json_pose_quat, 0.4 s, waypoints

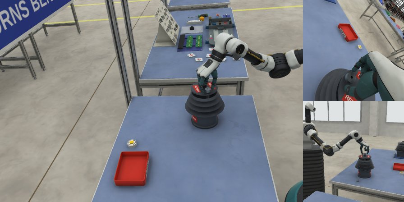R 561 -471 226, 0 0 -100, 100 -4 0, 23, tips 16 21 124, 15 74 125, 7 45 69, -10 41 62, -22 40 54. Base. Camera 1222 419 923, -32 -77 -56, -88 46 -12
{"arm": {"position": [0.561, -0.471, 0.226], "rotation": [0.001, 0.722, 0.692, 0.000], "gripper": 0.023, "thumb": [0.016, 0.021, 0.124], "index": [0.015, 0.074, 0.125], "middle": [0.007, 0.045, 0.069], "ring": [-0.010, 0.041, 0.062], "little": [-0.022, 0.040, 0.054]}, "base": [0.000, 0.000, 0.000]}

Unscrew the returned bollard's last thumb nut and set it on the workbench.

{"arm": {"position": [0.562, -0.469, 0.226], "rotation": [-0.002, 0.947, 0.320, 0.000], "gripper": 0.022, "thumb": [0.015, 0.021, 0.124], "index": [0.015, 0.073, 0.125], "middle": [0.006, 0.044, 0.074], "ring": [-0.010, 0.041, 0.065], "little": [-0.021, 0.039, 0.059]}}
